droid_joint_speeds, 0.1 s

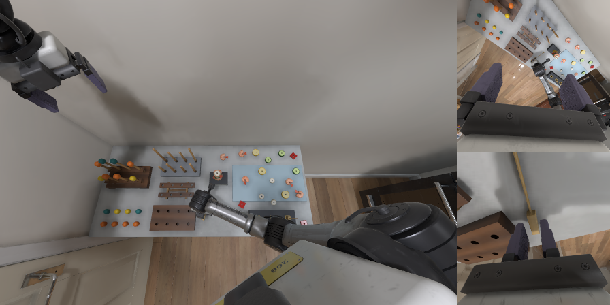R joints 0 -10 -36 77 2 -85 -102, 296 61 52, -13 11 -99, -66 -75 0, 23. L joints 107 26 -92 79 -76 98 -127, 593 134 637, 0 0 -100, 0 -100 0, 94. Torso joints 742. Base. Head -30 69. Camera 208 -28 925, 31 -18 -93, -50 -86 0

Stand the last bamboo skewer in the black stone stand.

[0.06, -0.02, 0.00, -0.32, 0.02, 0.26, -0.01, 0.76, 0.00, 0.00, 0.00, 0.00, 0.00, 0.00, 0.00, 0.00, 0.000, 0.000, 0.000, 0.00, 0.00, 0.00]
